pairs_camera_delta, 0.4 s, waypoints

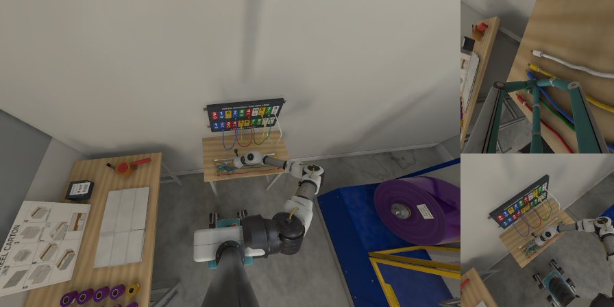R -60 105 1206, -73 27 63, 68 36 64, 1, tips 0 -8 199, 6 3 196, -6 1 196. Base. Camera 1138, 0 -45 -90

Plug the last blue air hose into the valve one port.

position x=+10 y=-18 z=-34 rotation rx=+0.0 ry=+0.1 rz=-0.1 grip=+7 thumb thumb_x=+0 thumb_y=+2 thumb_z=+0 index index_x=-18 index_y=-9 index_z=-9 middle middle_x=+18 middle_y=-7 middle_z=-8 | base forward=+0 left=+0 turn_left=+0.0
